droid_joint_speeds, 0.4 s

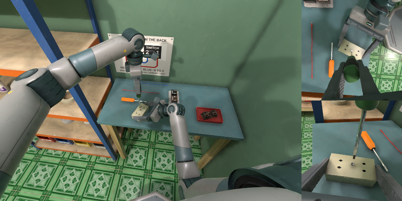R joints 7 -5 9 105 36 -75 128, 631 -115 31, 59 56 -58, 69 -73 0, 109. L joints 79 -1 -79 71 -104 97 150, 635 -110 218, 0 0 -100, -98 19 0, 29. Torso joints 801. Base. Head -17 49. Camera 130 -24 723, 62 -19 -76, -29 -96 0

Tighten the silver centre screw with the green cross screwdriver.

[0.00, 0.00, 0.00, 0.00, 0.00, 0.00, 0.00, 0.23, -0.05, 0.00, -0.03, 0.00, -0.04, -0.04, 0.00, 0.85, 0.000, 0.000, 0.000, 0.000, 0.00, 0.00]
